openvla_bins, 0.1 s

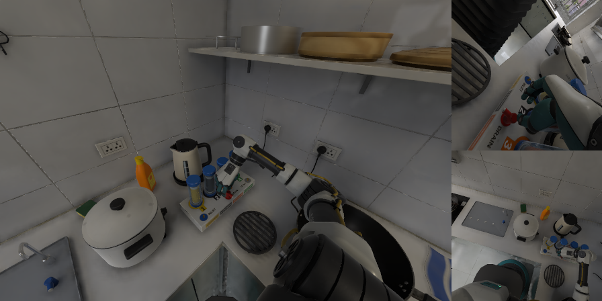R 3 177 701, -13 75 64, -62 44 -65, 28, tips 15 25 125, 24 68 125, 6 68 126, -10 40 66, -21 39 60. Base. Head -45 34. Camera 1466, 2 -81 -58

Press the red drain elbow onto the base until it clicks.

128 128 128 128 128 128 74 128 128 128 128 128 128 128 128 128 128 128 128 128 128 128 128 128 128 128 128
